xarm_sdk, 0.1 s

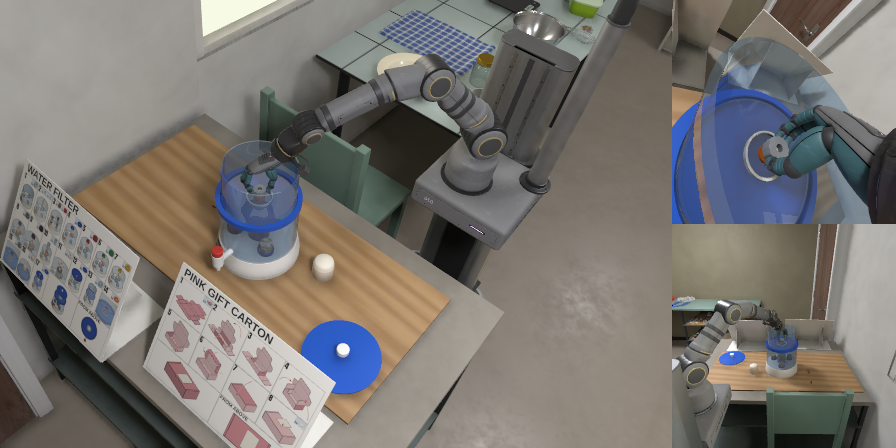R 543 -344 239, 1 0 -100, 70 -71 1, 26, tips 13 20 104, 20 58 105, 5 58 105. Base. Camera 1317 350 1317, -57 -34 -75, -61 78 11
arm.set_servo_cartesian([542.8, -344.3, 239.0, 179.7, -0.4, 44.8])
arm.set_gripper_position(272)
arm.move_thumb(13.1, 19.5, 104.1)
arm.move_index(20.4, 57.9, 105.1)
arm.move_middle(5.1, 58.0, 104.9)
base.move(0.0, 0.0, 0.0)

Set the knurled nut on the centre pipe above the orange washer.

arm.set_servo_cartesian([542.6, -344.3, 231.7, 179.7, -0.4, 44.8])
arm.set_gripper_position(114)
arm.move_thumb(13.8, 28.5, 102.2)
arm.move_index(19.7, 53.3, 104.1)
arm.move_middle(5.0, 53.4, 103.3)
base.move(0.1, 0.0, 0.0)
